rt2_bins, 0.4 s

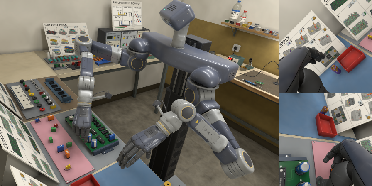R 472 -49 89, -1 -1 -100, 56 83 -1, 22, tips 15 21 124, 15 72 126, 6 44 74, -9 40 66, -21 40 60. L 440 236 192, 19 -4 -98, -96 20 -20, 96, tips 15 12 123, 21 -106 124, 4 -106 125, -13 -107 122, -28 -104 102. Base. Camera 832 599 741, -62 -62 -48, -75 64 14

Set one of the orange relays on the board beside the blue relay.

0 180 123 118 129 126 210 197 128 128 128 128 128 128 128 128 128 128 128 128 128 128 128 128 128 128 128 128 128 0 128 128 128 128 128 128 128 128 128 128 128 128 128 128 128 128 128 128
